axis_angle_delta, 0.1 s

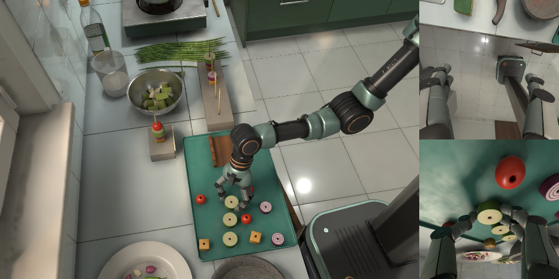R 620 -120 26, 23 30 -93, -71 71 5, 38, tips 0 -29 146, 12 27 147, -12 26 147. L 411 363 278, 0 0 -100, 0 -100 0, 126, tips 0 75 145, 12 -74 147, -12 -74 147. Base. Camera 768 300 1014, -12 -55 -82, -97 25 -3

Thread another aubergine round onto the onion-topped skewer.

right position: 0.0 -0.3 2.3; gripper: 2.3; thumb: 0.0 0.6 -0.1; index: 0.0 -0.4 -0.1; middle: 0.0 -0.3 -0.1
left position: 0.0 0.0 0.0
base: 0.0 0.0 0.0
